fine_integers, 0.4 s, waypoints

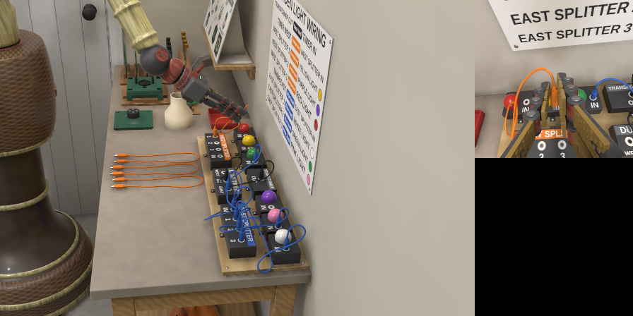R 677 -560 166, 80 -13 -58, -20 -98 -6, 10. Base. Camera 179 -1851 831, 31 80 -51, 94 -34 5
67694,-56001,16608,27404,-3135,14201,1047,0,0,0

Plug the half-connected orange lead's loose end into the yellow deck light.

71790,-57173,11165,25713,-2261,16292,734,3,19,1
